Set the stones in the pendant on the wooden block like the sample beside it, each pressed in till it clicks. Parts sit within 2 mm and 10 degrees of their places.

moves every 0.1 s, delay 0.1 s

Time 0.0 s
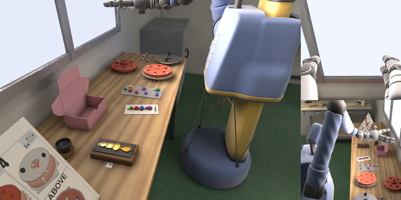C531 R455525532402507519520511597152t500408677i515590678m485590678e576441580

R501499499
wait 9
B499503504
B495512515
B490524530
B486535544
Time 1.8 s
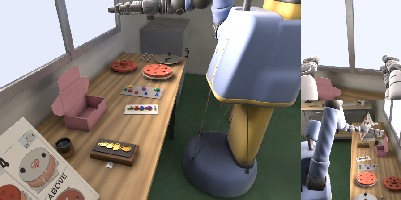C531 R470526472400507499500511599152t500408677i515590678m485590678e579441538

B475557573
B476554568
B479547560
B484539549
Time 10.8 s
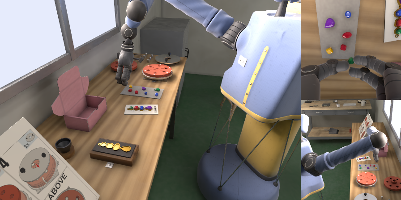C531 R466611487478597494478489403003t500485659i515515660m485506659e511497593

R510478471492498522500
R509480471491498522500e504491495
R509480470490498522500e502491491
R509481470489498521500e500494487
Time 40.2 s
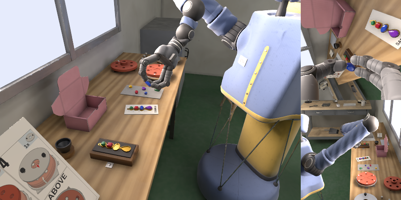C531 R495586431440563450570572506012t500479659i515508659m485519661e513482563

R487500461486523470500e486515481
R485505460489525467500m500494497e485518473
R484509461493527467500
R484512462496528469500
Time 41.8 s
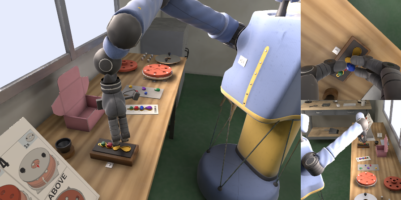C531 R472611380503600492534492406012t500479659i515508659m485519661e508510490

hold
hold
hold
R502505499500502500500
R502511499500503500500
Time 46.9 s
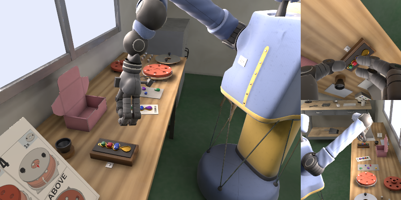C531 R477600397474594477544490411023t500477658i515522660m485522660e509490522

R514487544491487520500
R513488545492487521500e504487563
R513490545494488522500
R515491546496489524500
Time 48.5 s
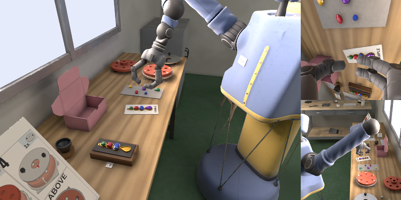C531 R490607468466592481591527467023t500477658i515522660m485522660e519481582

R500516540516488482500e495511513
R500517540514490481500e488521514
R500519540511492482500e481536520
R500520539508495485500e483536522
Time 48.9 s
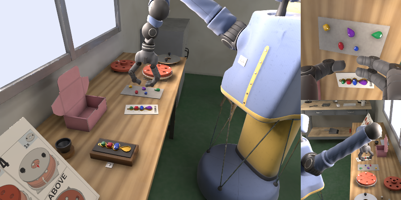C531 R491615486492600496599507486023t500477658i515522660m485522660e515489590

R500517532505497490500
R502512521
R502507511
hold
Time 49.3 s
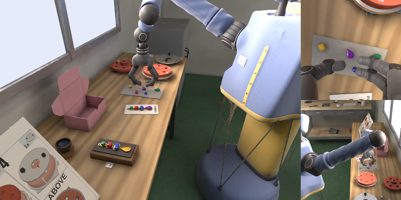C531 R491621496501600499599499489023t500477658i515522660m485522660e513496596

hold
hold
R501505500
R502511500501500501500
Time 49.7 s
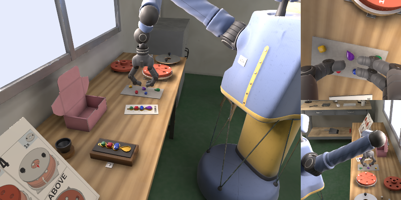C531 R491622496501600500599499489023t500477658i515522660m485522660e512497596

R502514500
R501512499
R501507500
hold
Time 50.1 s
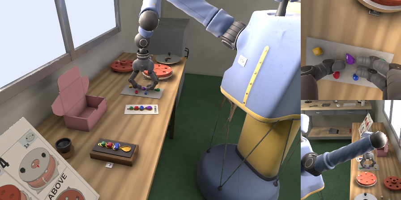C531 R491627496500600501599500489023t500477658i515522660m485522660e510499595

hold
R501498499
Rt500505500i500496500m500496500
R501499499t500506500i500495500m500495500
R501500499i500495500
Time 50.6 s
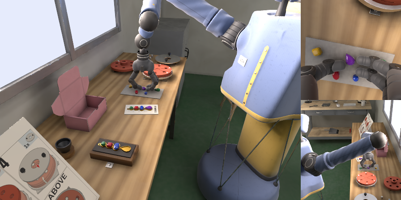C531 R491627496500600501599500489019t500479659i515520660m485520660e510499595

Rt500503500i500495500m500495500
R501500499t500498500i500500499m500495500
Ri500500499m500495500
Rm500495500
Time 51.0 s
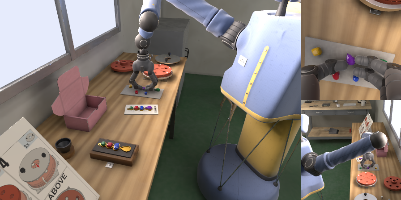C531 R491628496500600501599500489013t500481659i515518660m485514660e510500595

Rm500495501
Rm500495500
Rt500502499m500500499
Rt500504499i500498500m500499499
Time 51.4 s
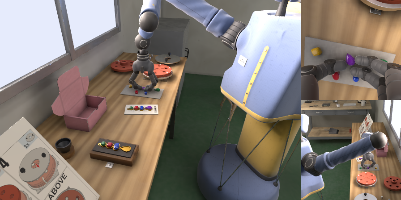C531 R491628496500600501599500489010t500481658i515518660m485509660e510500595

Rt500505499i500497500m500499499
Rt500501500i500500501m500500501
Rt500502499i500498499m500499500
Rt500503498
R501499499m500499499
Ri500496498m500498499
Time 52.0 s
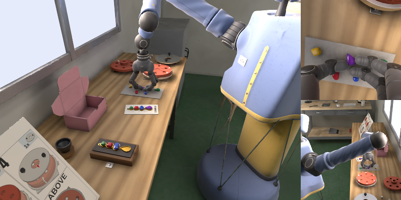C531 R491628496500600501599500489009t500482658i515519660m485508659e510500595

R501495498t500503499
R501488497e504494500
R501478491499500502500e507488498
R500470481498499504500
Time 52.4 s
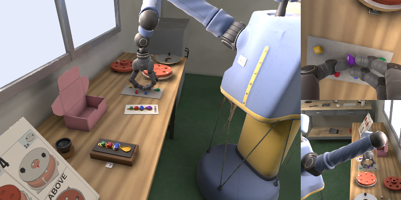C531 R490623495499600500599501489008t500482659i515519660m485506659e512497594

R499467471496497509500
R498469465494495515500
R499472464492494519500e508485495
R499473462490492521500e508486496
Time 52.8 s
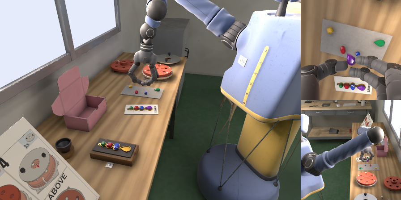C531 R489611481480598492598519494008t500482659i515519660m485506659e515489590

R499474462490490522500e506490496
R498476462490489522500e503494495
R498479462490490522500e500496493
R498480461489490521500e497499490
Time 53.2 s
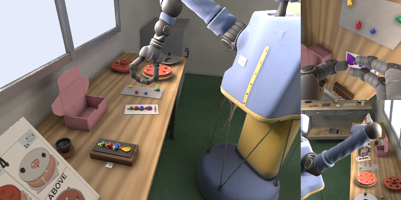C531 R487600464454585474587549503008t500482659i515519660m485506659e517484585

R498482462490490521500e494502489
R497484464490491520500e491505486
R497487466492492517500e490508485
R497488466496492511500e490508485
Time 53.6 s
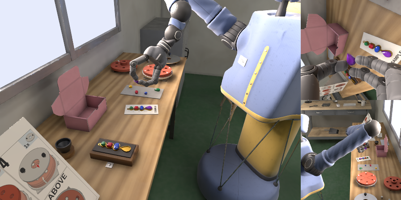C531 R485593448437565457570571506008t500482659i515519660m485506659e515484577

R497492464501492504500e492506483
R496495460506492497500e493503477
R496500455512491492500e493501468
R496504450515490488500e493501457
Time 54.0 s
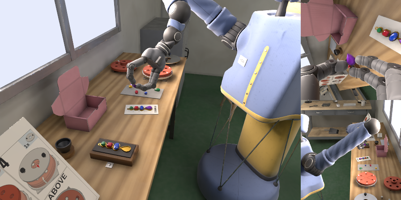C531 R483592431444570456570569521008t500482659i515519660m485506659e512483565

R497508447517489486500e493503447
R497511448518488485500e494505439
R497512449518488485500e496507432
R498513450518489486500e498512426
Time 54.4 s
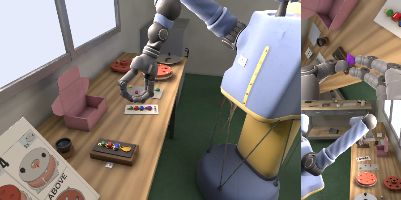C531 R481597409468590470576543548008t500482659i515519660m485506659e510484538

R499514453517490486500e499520424
R500514456515491487500
R499513459513493488500e506525424
R500513461512495490500e508530426
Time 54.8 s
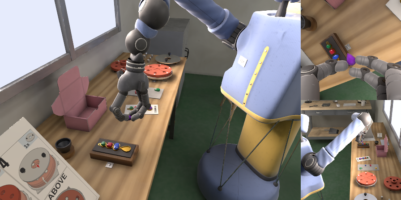C531 R481604391491599489574514565008t500482659i515519660m485506659e512492506

R500515462510496492500e513531427
R501515466506498495500
R502512474503499498500
R501507487
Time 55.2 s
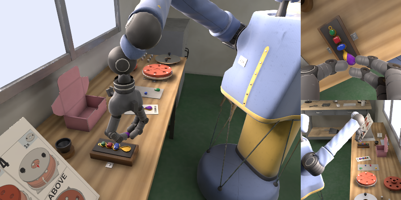C531 R481610377501600500572500569008t500482659i515519660m485506659e517502482

R501502496
hold
hold
hold
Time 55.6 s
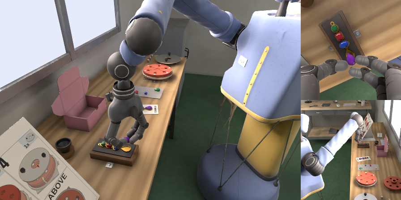C531 R481611376500600500572500569008t500482659i515519660m485506659e517503480

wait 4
R500505500
R499512499500499500500
R499517499
R500517499
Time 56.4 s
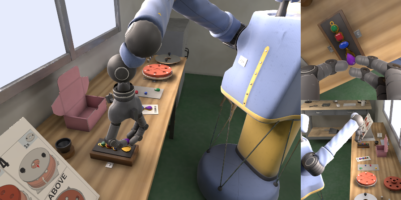C531 R481615375500600500572500570008t500482659i515519660m485506659e516506480

R501513500
R501507500
hold
R501500500
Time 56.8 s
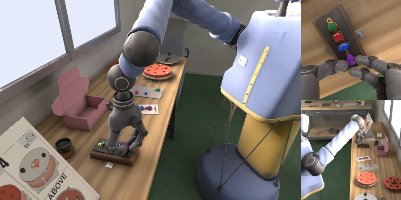C531 R480620375500600500572500570008t500482659i515519660m485506659e515508479

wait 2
Rt500502499i500497499
Rt500501500i500499500
Rt500499500i500501500m500501500
Rt500497500i500502500m500503500
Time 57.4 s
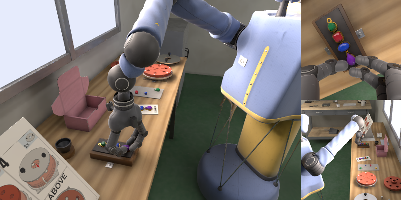C531 R480620375500600500572500570008t500482659i515519660m485506659e515508479

Rt500496500i500504500m500504500
Rt500495500i500505500m500506500
Rt500496500i500504500m500513501
Ri500501500
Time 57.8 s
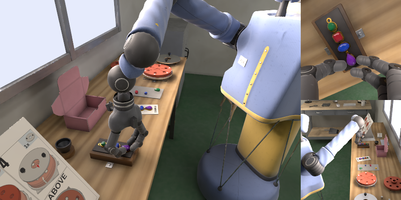C531 R480620375500600500572500570017t500477659i515523660m485512659e515508479

Ri500499500m500508501
hold
R501498500m500502500
R501495500
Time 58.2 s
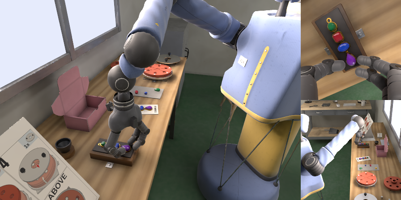C531 R480620375500600500572500570024t500476659i515523660m485522660e515508479

R501491501
R502490502501499500500
R503491505
R505494510
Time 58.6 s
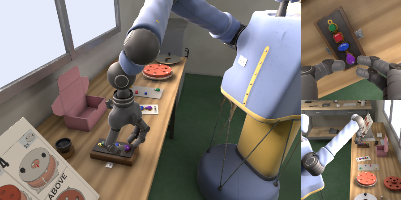C531 R481617376500600500571500570025t500476659i515523660m485523660e516506480

R506497515
R506501512
R504504506
R502508502
